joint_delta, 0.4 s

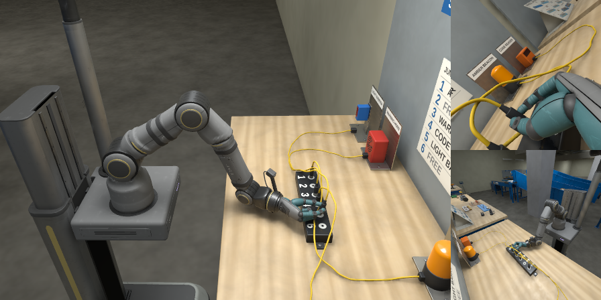R joints 0 48 0 111 30 -68 84, 622 -72 60, 99 17 0, 17 -98 -9, 2, tips 14 29 104, 13 49 105, 6 37 53. Torso joints 524. Base. Camera 416 -850 773, -6 83 -55, 100 4 -4

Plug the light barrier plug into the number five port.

R500492500510499499501498t500505499i501496499m500500501 B500500500
